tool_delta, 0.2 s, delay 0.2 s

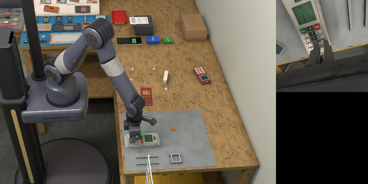R 36 1366 1104, 0 100 1, 10 1 -99, 12. Base. Camera 1410, 3 70 72, 100 -4 0

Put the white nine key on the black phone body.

R501500510500500500497 B500500500
